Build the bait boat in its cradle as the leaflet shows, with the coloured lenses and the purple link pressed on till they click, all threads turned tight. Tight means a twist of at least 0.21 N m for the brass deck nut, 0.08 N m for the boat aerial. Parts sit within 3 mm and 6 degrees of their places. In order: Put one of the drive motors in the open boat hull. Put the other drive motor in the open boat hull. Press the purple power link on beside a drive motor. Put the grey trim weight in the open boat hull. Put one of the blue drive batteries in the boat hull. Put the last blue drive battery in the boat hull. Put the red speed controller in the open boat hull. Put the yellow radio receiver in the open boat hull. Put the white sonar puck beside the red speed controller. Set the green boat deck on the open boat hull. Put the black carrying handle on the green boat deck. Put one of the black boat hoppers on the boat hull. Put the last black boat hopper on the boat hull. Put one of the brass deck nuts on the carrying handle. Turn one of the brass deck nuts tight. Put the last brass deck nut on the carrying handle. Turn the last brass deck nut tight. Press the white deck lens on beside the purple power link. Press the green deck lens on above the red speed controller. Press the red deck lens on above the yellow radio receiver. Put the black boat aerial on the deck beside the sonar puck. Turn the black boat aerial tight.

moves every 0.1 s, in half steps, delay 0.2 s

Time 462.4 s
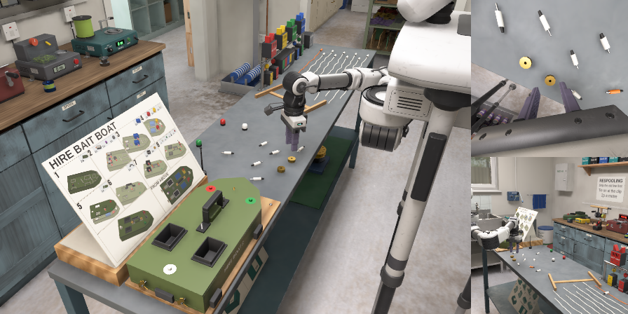C533 R544684543500600500474500597039e628638573

R512552503
R507554500
R503548500
R500538500
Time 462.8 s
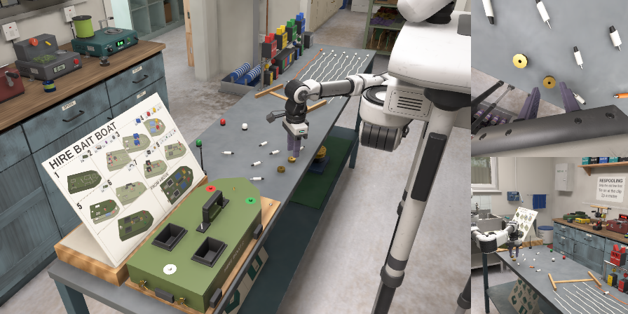C533 R546693543500600500474500596039e631642572

R500522500
hold
hold
R500498500500498500461
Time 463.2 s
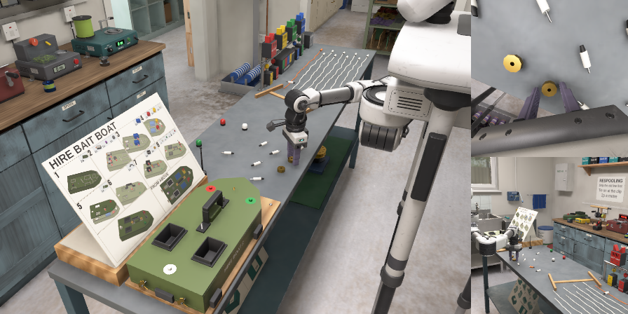C533 R546700543500600500474500596039e631646571

hold
hold
hold
hold
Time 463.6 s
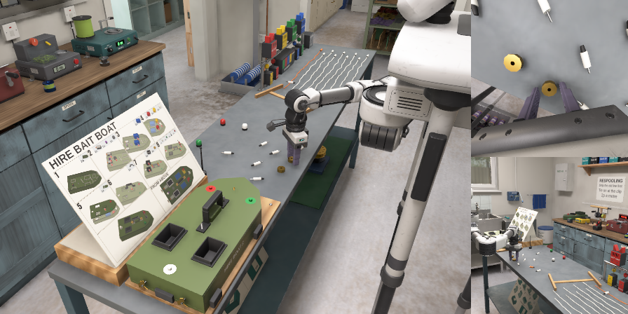C533 R546700543500600500473500596039e632646571

hold
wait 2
R500470500
R496440495
R477438468500490500500
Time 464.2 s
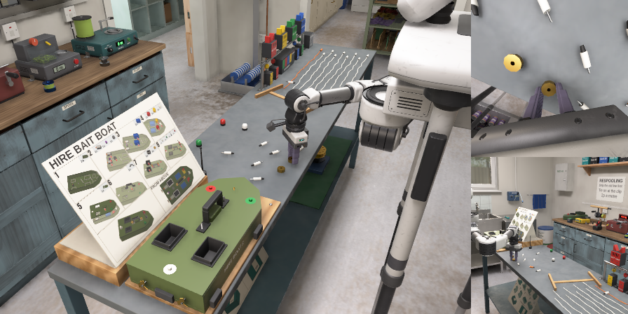C533 R546700543500600500473500596026e631646571

R453452438500476500500e411476530
R436462418500464500500e376480533
R430464407500456500500
R431464404500448500500
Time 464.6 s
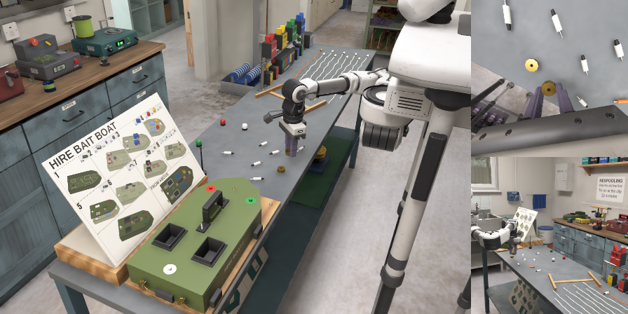C533 R541688537500600500465500594026e622639575

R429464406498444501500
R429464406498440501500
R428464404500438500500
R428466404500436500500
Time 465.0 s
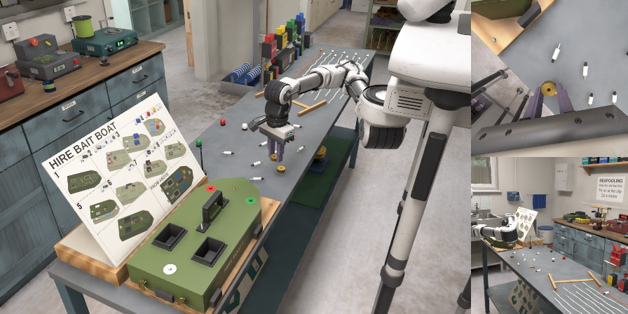C533 R528681519501600500437500578026e590633578

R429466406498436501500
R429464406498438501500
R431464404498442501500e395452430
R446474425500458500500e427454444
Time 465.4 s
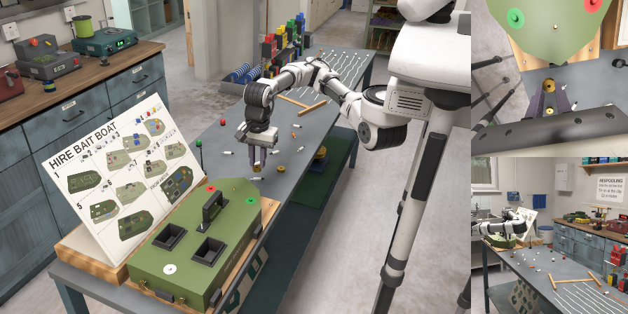C533 R510672496500600500406500535012e559627570

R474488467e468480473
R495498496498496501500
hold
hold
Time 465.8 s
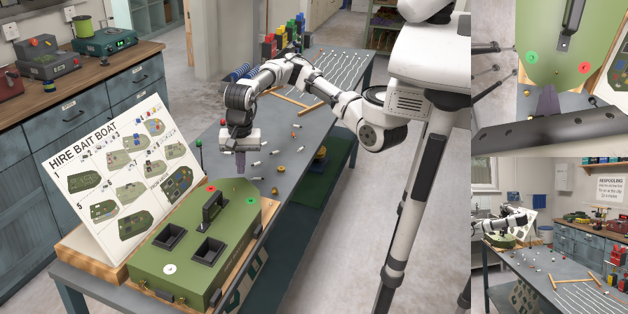C533 R499667481501600501400501505000e543620558

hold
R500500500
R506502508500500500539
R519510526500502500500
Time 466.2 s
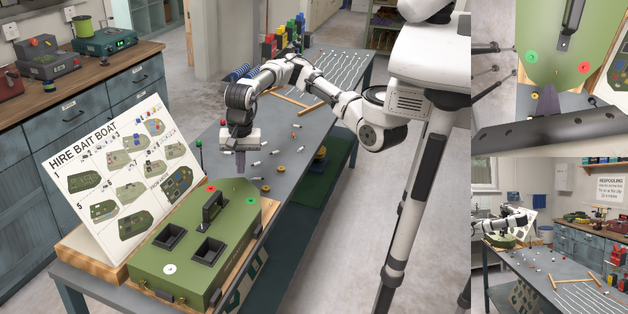C533 R499667482500600500400500505000e543621559

R535518549500504500500
R550526573500508500500
R559532585500510500500
R564534589500512500500
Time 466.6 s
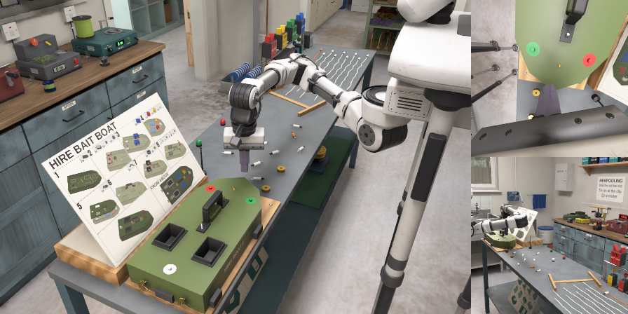C533 R502668485500600500400500506000e549622563

R566534591500512500500
R566534591502512499500
R563532588502512499500
R557530579500510500500e618538513
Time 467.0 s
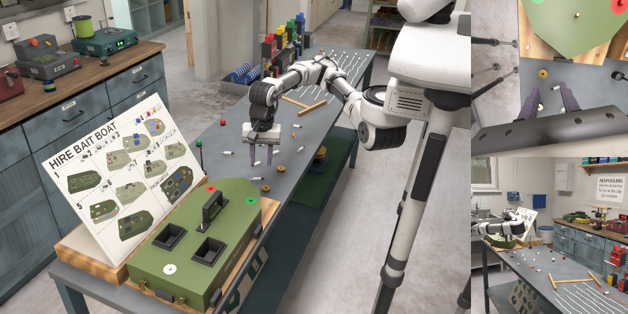C533 R517676506499600500401499515039e574629575

R548526566500508500500
R535520551
R525514534502502499500
R512506516
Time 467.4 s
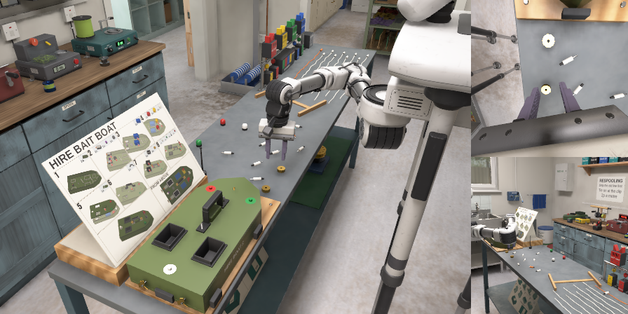C533 R529682523499600500403499522039e600636578

hold
hold
hold
R506520505500506500500
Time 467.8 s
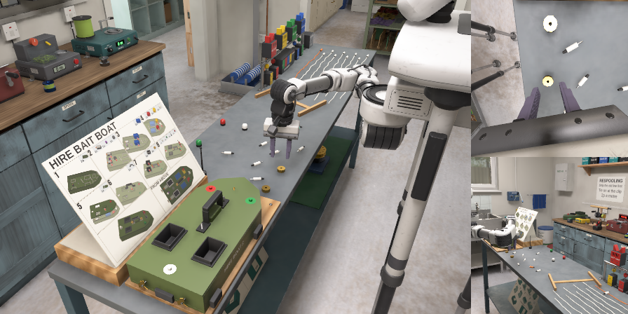C533 R532684527500600500403500523039e606638578

R510540510500510500500
R509552509500510500500
R506554505500506500500
R504548502
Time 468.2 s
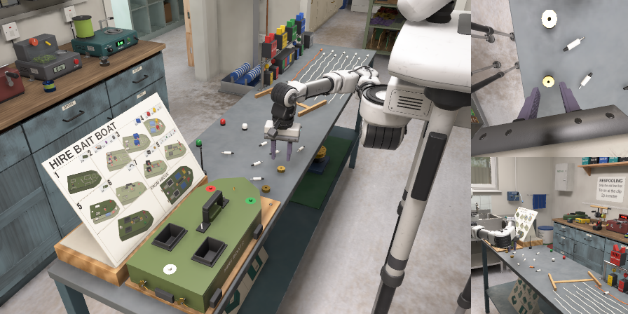C533 R534688529500600500404500527039e608640577

R500538500
R500520500
R500506500
hold
